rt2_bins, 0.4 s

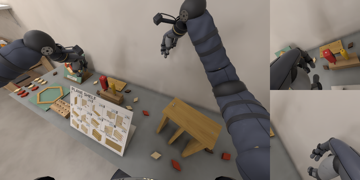R 626 -160 423, 0 0 -100, 100 4 0, 21, tips 15 29 124, 23 64 126, 6 65 125, -10 40 66, -22 39 60. L 547 271 351, 0 1 -100, -100 9 0, 8, tips 17 -30 107, 18 -64 108, 6 -43 74, -10 -40 66, -22 -39 59. Base. Head 0 47. Camera 132 0 669, 68 0 -73, 0 -100 0

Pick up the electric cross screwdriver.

0 128 128 128 128 128 128 200 128 128 128 128 128 128 128 128 128 128 128 128 128 128 128 128 128 128 128 128 128 234 128 128 128 128 128 128 128 128 128 128 128 128 128 128 128 128 128 177 128 128
